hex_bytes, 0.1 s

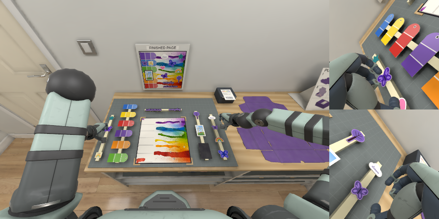R 339 597 387, 0 100 -1, 0 1 100, 24, tips 13 14 91, 13 65 92, 5 36 62, -8 34 55. L -330 596 319, 1 100 0, 1 0 -100, 31, tips 13 -9 91, 13 -69 91, 5 -37 62, -8 -34 55. Base. Head 0 50. Camera 684, 0 76 64, 100 0 0

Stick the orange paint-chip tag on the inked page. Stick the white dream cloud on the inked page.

8208E9869800800800C1D80D82880080E7D88018008037DC8027F77E68C184E8738008008009C8800800800800800800800800800800800800800800800800800
